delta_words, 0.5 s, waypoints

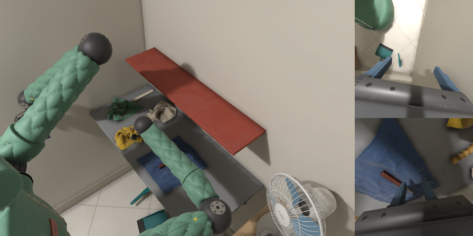R -84 1097 845, 31 94 14, -22 -7 97, 39. L -690 1063 937, 0 100 0, -57 0 82, 110. Base. Camera 1164, 0 72 69, 100 0 0

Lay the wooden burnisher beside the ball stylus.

R left 32 up 7 away 84 tipaway 3 cw 35 tipleft 3 open 3 L right 0 tipaway 0 B500500500
